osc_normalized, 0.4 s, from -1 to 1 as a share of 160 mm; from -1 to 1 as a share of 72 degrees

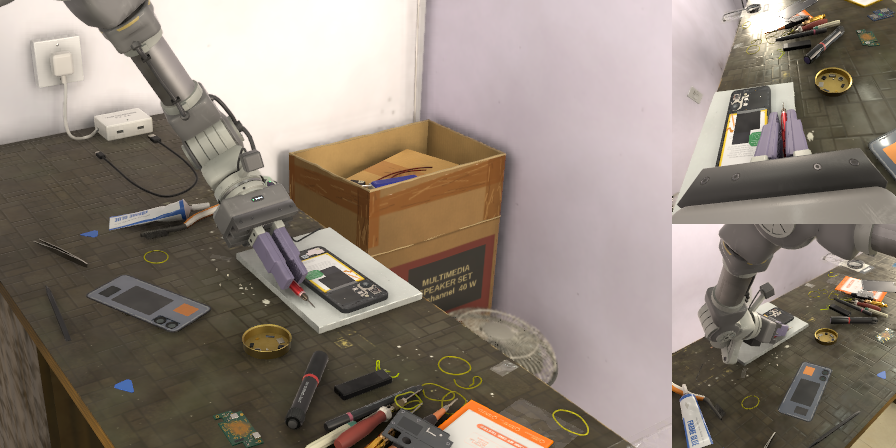R 579 -197 35, -5 -83 -56, -100 6 0, 11. Camera -110 -1078 667, 59 67 -45, 76 -65 1

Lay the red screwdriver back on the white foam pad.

[0.002, -0.002, -0.027, -0.002, 0.000, -0.001, 0.78]
